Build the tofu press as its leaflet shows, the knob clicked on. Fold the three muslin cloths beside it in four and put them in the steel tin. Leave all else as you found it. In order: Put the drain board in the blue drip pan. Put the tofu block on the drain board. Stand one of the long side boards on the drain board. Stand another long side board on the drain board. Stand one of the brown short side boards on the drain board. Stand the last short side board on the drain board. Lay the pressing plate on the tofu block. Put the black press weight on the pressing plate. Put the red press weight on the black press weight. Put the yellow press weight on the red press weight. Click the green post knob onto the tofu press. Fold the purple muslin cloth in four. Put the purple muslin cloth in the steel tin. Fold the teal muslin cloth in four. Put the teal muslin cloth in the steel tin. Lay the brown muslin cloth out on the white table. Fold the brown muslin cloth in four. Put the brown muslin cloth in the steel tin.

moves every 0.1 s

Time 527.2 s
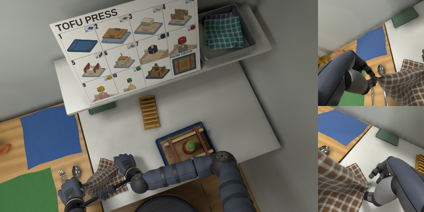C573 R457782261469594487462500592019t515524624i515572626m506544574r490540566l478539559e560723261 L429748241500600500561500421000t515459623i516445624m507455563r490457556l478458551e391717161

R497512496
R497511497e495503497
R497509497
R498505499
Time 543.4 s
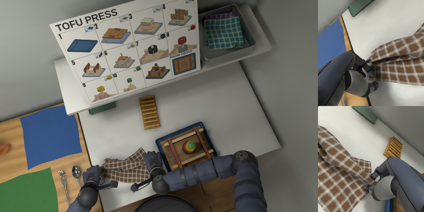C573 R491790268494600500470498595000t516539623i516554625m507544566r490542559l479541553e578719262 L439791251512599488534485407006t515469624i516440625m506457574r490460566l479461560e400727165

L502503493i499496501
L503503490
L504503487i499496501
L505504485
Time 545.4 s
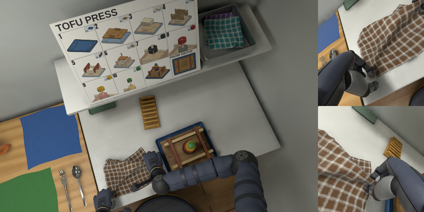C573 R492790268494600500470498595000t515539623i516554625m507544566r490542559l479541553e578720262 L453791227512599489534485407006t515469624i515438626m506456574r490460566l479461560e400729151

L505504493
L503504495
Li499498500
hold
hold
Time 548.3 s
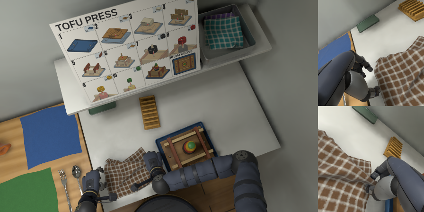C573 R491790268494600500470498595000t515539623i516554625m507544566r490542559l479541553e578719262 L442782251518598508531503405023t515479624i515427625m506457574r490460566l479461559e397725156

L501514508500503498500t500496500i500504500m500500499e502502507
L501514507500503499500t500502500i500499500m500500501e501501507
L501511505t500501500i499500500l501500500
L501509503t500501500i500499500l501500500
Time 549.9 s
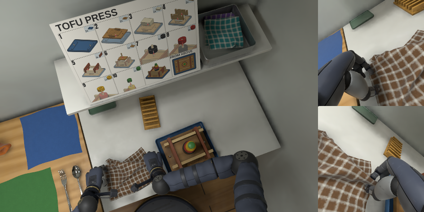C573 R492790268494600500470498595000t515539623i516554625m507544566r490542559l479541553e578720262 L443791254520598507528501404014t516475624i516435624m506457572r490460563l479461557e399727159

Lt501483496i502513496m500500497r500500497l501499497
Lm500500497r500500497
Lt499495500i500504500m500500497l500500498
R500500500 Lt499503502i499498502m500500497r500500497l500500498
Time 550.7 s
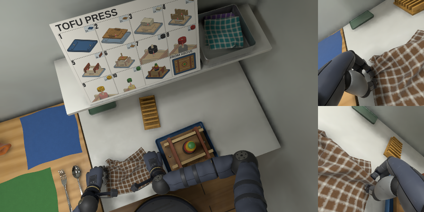C573 R492790268494600500470498595000t515539623i516554625m507544566r490542559l479541553e578720262 L443792254520598508528502404000t517463622i516442623m506457566r490460559l479460554e399728159

Lt499508503i499493502r500499505l500501505
Li499494502m500500507r500500506l500501506
Lt499501501i500501500m500500504l500500504
Lt500495499i501507498m500499500r499500499l500499499
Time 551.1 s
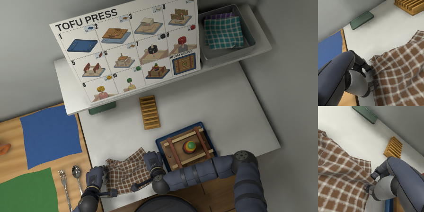C573 R492790268494600500470498595000t515539623i516554625m507544566r490542559l479541553e578720262 L443792254520598508528502404002t517465623i516438625m507457573r491460565l478461559e399728159

Lt499493498i501509497m500500497l501499497
Lt500493498i501509497r500500497
L499503500t499494498i501507498m500500497r500500497l501499498
Lm500500497l501499498
Lm500500497r500500497l500500498
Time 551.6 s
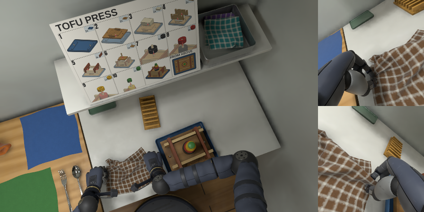C573 R491790268494600500470498595000t515539623i516554625m507544566r490542559l479541553e578720262 L443792254520598508528502404000t517460621i517445623m507457569r490460561l479460555e399728159

L500502499t499496499i500504499m500500497r500499497l500500498
Lt499497500i500503499m500500497l500500498
Lt499499500i500502500m500500497r500499497l500499498
Lt499500500i500501500
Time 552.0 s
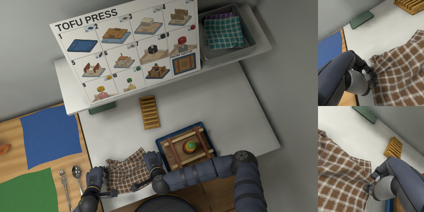C573 R491790268494600500470498595000t515539623i516554625m507544566r490542559l479541553e578720262 L443792254520598508528502404000t517460622i516445623m507457565r490459558l478459553e399728159

Lt499503501i500499501m500500501r500500501l500500501
Lt498508502i499494501m500500502r500501504l500500503
Lt499511503i499490502m500500506r500501508l500501504
Lt498512502i498490501l501502506
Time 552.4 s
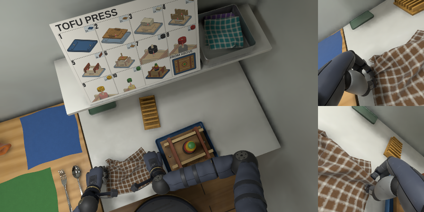C573 R491790268494600500470498595000t515539623i516554625m507544566r490542559l479541553e578720262 L443792254520598508528502404000t516461622i516442624m507457566r490459560l478459554e399728159

Lt499512502i499492501
Lt498512502i499494501m499500502r500500502
Lt498511502m499500502l500500501
Lt498513501i500495500m500500502
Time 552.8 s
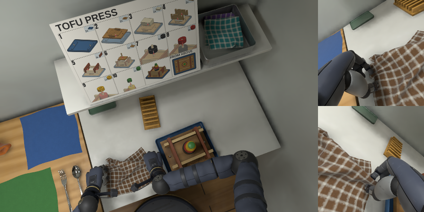C573 R492790268494600500470498595000t515539623i516554625m507544566r490542559l479541553e578720262 L443791254520598508528502404010t516470624i515432626m506457572r490460566l479461559e399728159

Lt498513501i500496500m500500502
Lt498512501i500498500m500500502
Lt498510501i500501500
Lt499500500i500504499
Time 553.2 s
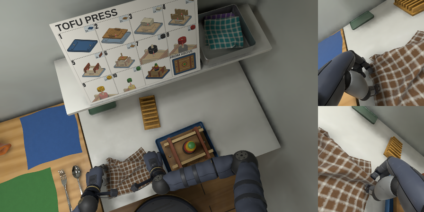C573 R492790268494600500470498595000t515539623i516554625m507544566r490542559l479541553e578720262 L443791254520598508528502404018t516476624i515429626m506457574r490460566l479461560e399728159

Lt500492499i501509498m500500498r500500498l500499498
Lt500487498i501512497m500500497r500500497l501500497
Lt500485497i501512497m500500497l501500497
L499504500t500490498i501507498m500500497r500500497l501499497
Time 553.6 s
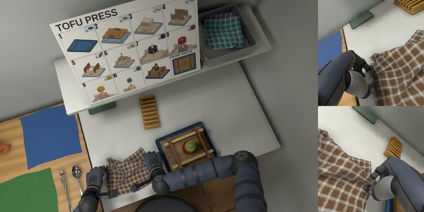C573 R492790268494600500470498595000t515539623i516554625m507544566r490542559l479541553e578720262 L443792254520598507528502404005t517468623i516439623m506457572r490460564l479461557e399728159

Lt499498500i500501500m500500497r500500497l501500498
L499500500t499503502i500497502m500500497l500500498
L500497499t499505502i499496502m500500497r500500497l500500498
L500495498t499505502m500499498r500499498
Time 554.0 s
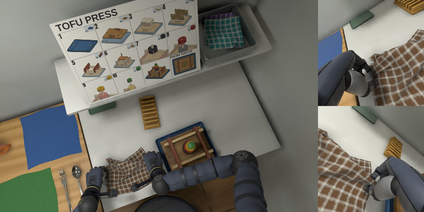C573 R491790268494600500470498595000t515539623i516554625m507544566r490542559l479541553e578720262 L443791253520598507528502404000t516464623i516441624m506457568r491460560l479461554e399728158

L501492497m500499500r499498499l500499500
L502491496i499499501m500500502r499499502l500500502
L502494497t499508501i499492501m500500504r500501505l500501504
Lr500501504l500501503
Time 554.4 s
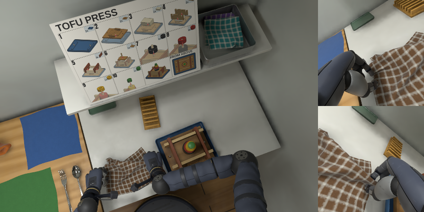C573 R491790268494600500470498595000t515539623i516554625m507544566r490542559l479541553e578720262 L444788252520598508528502404006t515468624i515437625m507456569r490459561l479460556e398727157

hold
Lt500503500m500500502r500500502l500500502
L500500501500501500500t500499500i500501500m500500502r500500502
L501502503501503499500m500500502r500500502
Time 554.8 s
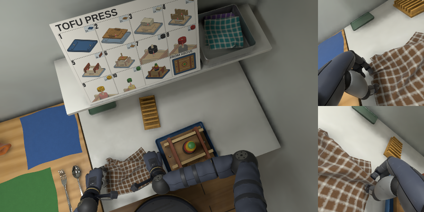C573 R491790268494600500470498595000t515539623i516554625m507544566r490542559l479541553e578720262 L444788252520598507527502404015t515474624i515432625m507456572r490460565l478461558e398727158

L502503504502505498500t500499500m500500502l501500501
L501504504501505498500
L500505503501503499500
L500505501501502499500
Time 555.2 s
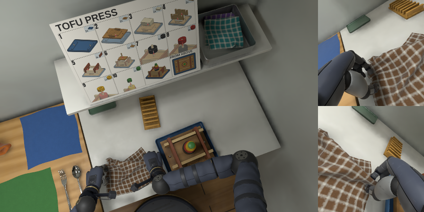C573 R491790268494600500470498595000t515539623i516554625m507544566r490542559l479541553e578720262 L444790254523597508521503402013t515473624i515433625m507456573r490460566l479461559e398726158

L501506500
L500505500500500500500
L500506499
hold
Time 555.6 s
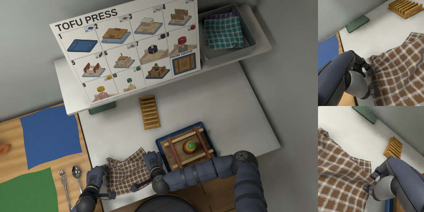C573 R492790268494600500470498595000t515539623i516554625m507544566r490542559l479541553e578719262 L445791254523597508521504402013t515473624i515433625m507456573r490460566l479461559e398726158

hold
Lt501495499i501506499r500500499l500500499
Lt501487497i502513497m500500497r500500497l500500498
L500506500t502480494i503519494l500500497
Lt501484495i502514495m500500497r500500497
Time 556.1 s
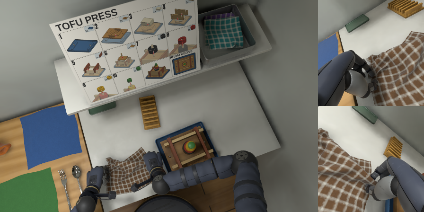C573 R491790268494600500470498595000t515539623i516554625m507544566r490542559l479541553e578720262 L445792254523597508521503402000t517462621i517445622m507456571r490460563l479461557e398727159

Lt500494498i501505498m500500497r500500497l501499497
L500503499t499499500i499501500m500500497r500500497
Lt499501501i499499501m500500497r500500497l501499498
Lt499503502i499498502m500500497r500499497l500500498
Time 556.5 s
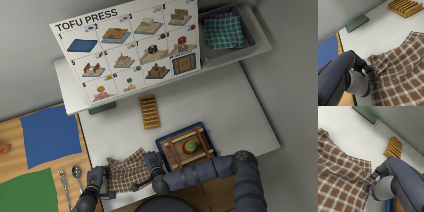C573 R491790268494600500470498595000t515539623i516554625m507544566r490542559l479541553e578720262 L445792254523597509521504402000t516461621i517445623m507456568r490460560l479460554e398727158

L500503499t499504502i499497501m500500497l500499498
Li500497501m500500499r500498499l500499500
Lm500500502r500499502l500500501
Lt499505502i500498501m499500503l500501503
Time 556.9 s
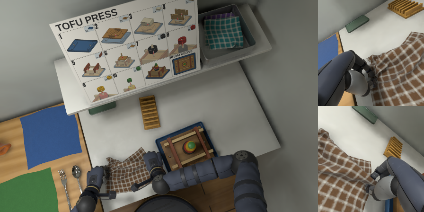C573 R491790268494600500470498595000t515539623i516554625m507544566r490542559l479541553e578720262 L445792254523597509521504402000t516461622i516442624m507456566r490458559l479459553e398727158

Lt499502501i500501500m499500504r500501503
Lt499498500i500505499m500500501r499500501l500500501
Lt500495499i501508498m500500498r499499498l500499498
Lr500500497
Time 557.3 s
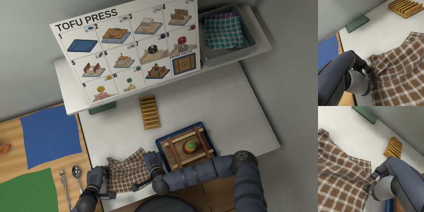C573 R492790268494600500470498595000t515539623i516554625m507544566r490542559l479541553e578720262 L445792254523597509521504402000t516460622i516444624m506456568r490459561l478460555e398727158

L500503499t500494498i501508497m500500497r500499497
Li501508497m500500497r500499497l500499498
L500502499t500494498
Lm500499498l500499498
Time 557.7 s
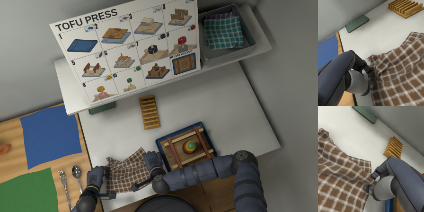C573 R491790268494600500470498595000t515539623i516554625m507544566r490542559l479541553e578720262 L445792254523597509521504402000t516460622i516444624m506456565r490457557l478458552e398727158

L500501499m500499498
hold
Lr500499499
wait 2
L499498499
L499495499
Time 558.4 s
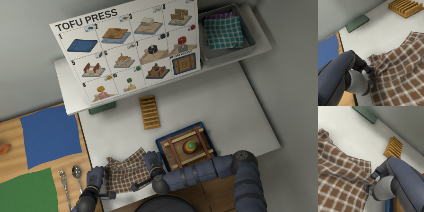C573 R491790268494600500470498595000t515539623i516554625m507544566r490542559l479541553e578720262 L444791254523597508521503402000t517460622i516444624m506455563r490457556l478458551e398726158

L499492500t499496499i501506498
L499491500t499500500i500503499
L499491500t499501501i500501500m500500501r500501501l501501501
L499491500m500501502r500501502
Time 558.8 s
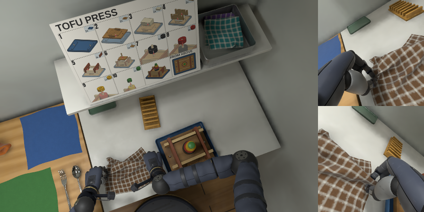C573 R491790268494600500470498595000t515539623i516554625m507544566r490542559l479541553e578720262 L444787254523597508521503402000t516461623i516445624m506455563r490457556l478458551e397725158

L499491500i500501500l501501502
L499492500t500498500i500502500m500500502
Lr500500501
Lm500500501
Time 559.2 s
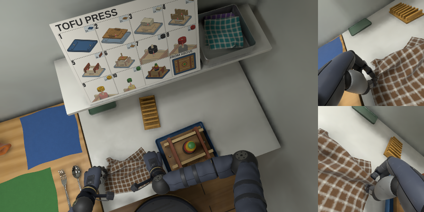C573 R491790268494600500470498595000t515539623i516554625m507544566r490542559l479541553e578720262 L444785254523597508521503402000t516461624i516445625m507456566r490458558l479459553e396724158

Lt500497499i501503499
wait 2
R500496500 L500498500i500503499
R500492500 L499496500
R500489501500499500500 L499493500500499500500
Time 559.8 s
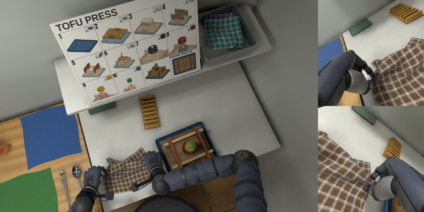C573 R491788268494600500469498595000t515539623i516554625m507544566r490542559l479541553e578719262 L443784254523597508521503402000t516461623i516446624m507456566r490458558l479459553e396724158

R500487502 L499492499499498500500e496495502
R499484502 L499490499
R499483502499500499500 L499488500500499501500
R500482502499499499500 L499486500500498501500
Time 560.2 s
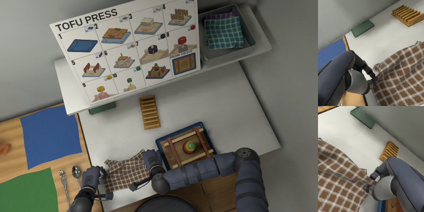C573 R491782269495600500469499595000t515539623i516554625m507544566r490542559l479541553e579717264 L443780254522597508523503403000t516461623i516446624m507456566r490458558l479459553e394722158

R500480502e501489507 L498485499499498501500
R499479502e500488507 L498484499499498501500
R499480501e500490506 L499484500
R499481501499499500500 L499484500499498500500
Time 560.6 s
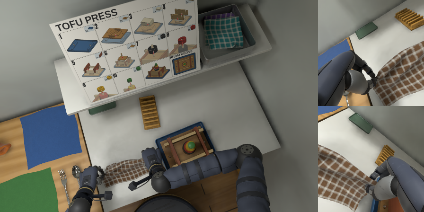C573 R491773269495600499468499595000t515539623i516554625m507544566r490542559l479541553e579712267 L442773253521597508526502403000t516461623i516446624m507456566r490458558l479459553e393720159

R499482502 L499483499499498501500
R497483503500498500500 L498483499500498501500
R496485504500497500500 L497485499500498501500
R495487505500496499500 L496487497499497501500
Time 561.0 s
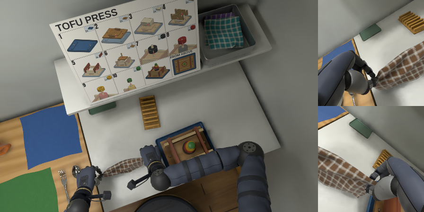C573 R490766271495600499465499594000t515539623i516554625m507544566r490542559l479541553e579709269 L441766253520598508529502404000t515461623i516446624m507456566r490458558l479459553e391718159

R493488506500496499500 L496488496499497501500
R489488508500494500500 L495489495499496501500
R486490509500492500500 L493490495499495501500
R484491510500491499500 L492491494499495501500
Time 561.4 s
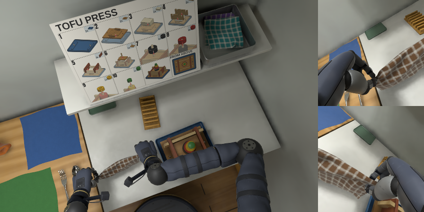C573 R485761274496600498455500589000t515539623i516554625m507544566r490542559l479541553e577706271 L438761251517598508535501407000t515461623i516446624m507456566r490458558l479459553e390716158

R482491511500490499500e490488507 L492492493499495501500
R480492512500489500500e489488507 L492492492499494501500
R480492512501489500500 L493492493500494501500
R480492511501489500500 L494493494499494502500
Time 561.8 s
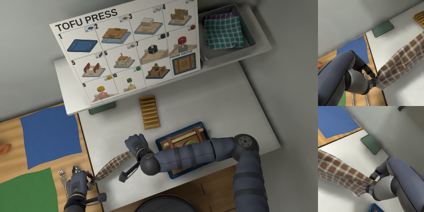C573 R476757279498600498441500581000t515539623i516554625m507544566r490542559l479541553e572701273 L435758248515598509543501410000t515461623i516446624m507456566r490458558l479459553e389715156

R479492511500490500500 L494493494499494502500
R479493510500490500500 L494492494499494501500
R478492510501489500500 L494492494499494501500
R478492509501489500500 L495492495499494501500
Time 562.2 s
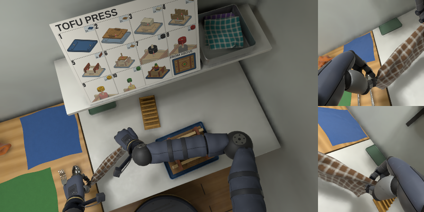C573 R468754283499600498431500572000t516539623i516554625m507544566r490542559l479541553e566698275 L433755245513599508550501414000t515461623i516446624m507456566r490458558l479459553e389714156

R478492509501489500500 L496492495499495502500
R479492508501490500500 L496493496498495501500
R480493508500491500500 L496493496498495501500
R481493507500491500500e484490502 L497494497499495501500
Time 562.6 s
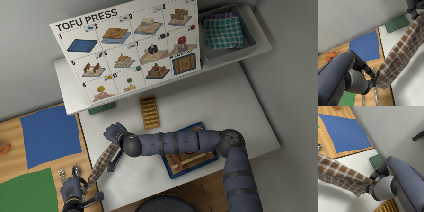C573 R458751287499600499419500559000t516539623i516554625m507544566r490542559l479541553e559695276 L430751243510599507558500418000t515461623i516446624m507456566r490458558l479459553e388714157

R483494505501492500500 L497494498499495501500
R485495505501493500500 L498495498499496501500
R487496504500494500500 L499496498500497501500
R490496504500496500500 L499496499500498501500
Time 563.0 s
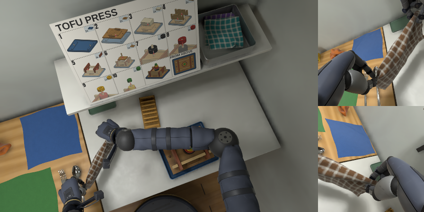C573 R451749289500600499414500551000t516539623i516554625m507544566r490542559l479541553e553692276 L430749242509599507562500422000t515461623i516446624m507456566r490458558l479459553e389714158

R491496502501496500500 L499497499499498500500
R493497501501497500500 L499498499499498500500
R495499501500498500500 L499499500
L500499500
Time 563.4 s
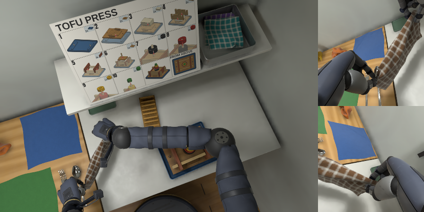C573 R449748290500600500412500547000t516539623i516554625m507544566r490542559l479541553e550691276 L429748242508599507564500423000t515461623i516446624m507456566r490458558l479459553e389714159

hold
hold
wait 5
R500502501 L500502500500499500500
R499505502 L501505501
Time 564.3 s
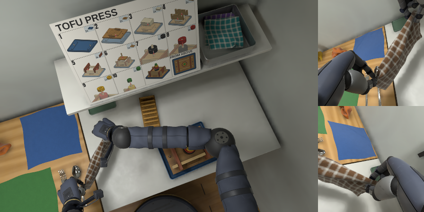C573 R449748290500600500412500547000t516539623i516554625m507544566r490542559l479541553e550691276 L429749242508599507564500423000t515461623i516446624m507456566r490458558l479459553e389714159

R498508502 L502508501500498501500e502502503
R497509503 L502510501500498501500
R497511504 L502512502499497501500
R497514504 L502514502499497500500
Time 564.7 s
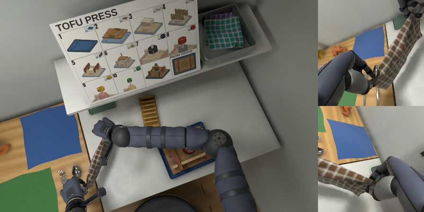C573 R448752291500600500412500547000t516539623i516554625m507544566r490542559l479541553e549693275 L430753243507600506567500426000t515461623i516446624m507456566r490458558l479459553e390716160

R497516504 L503515502500497500500
R497516504 L503516503500497501500
R497516504 L504516503499497501500
R498516504 L505515502499497501500
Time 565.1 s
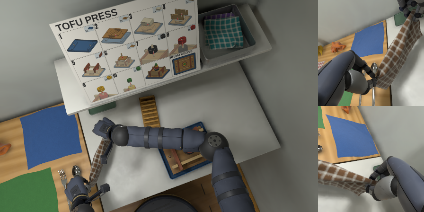C573 R446759293500600500412500547000t516539623i516554625m507544566r490542559l479541553e547697274 L431760244506600505570500429000t515461623i516446624m507456566r490458558l479459553e393720162

R502514502 L507514500500497501500
R505512500501501500500 L508512499500498501500
R509510498 L510510498500499501500
R511509497500501500500e510502501 L511510497500499501500
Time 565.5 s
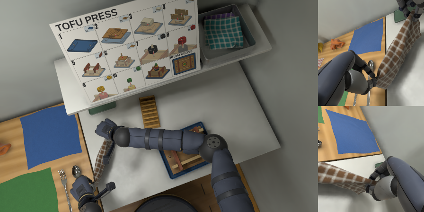C573 R448765293500600501412500548000t516539623i516554625m507544566r490542559l479541553e548700273 L434765244504600505572501431000t515461623i516446624m507456566r490458558l479459553e397724163

R512509497500502500500e511503501 L512510496
R512510497500502500500e512505500 L512510497
R512510496e511505500 L512510497500499501500
R512510497500501500500 L512509497
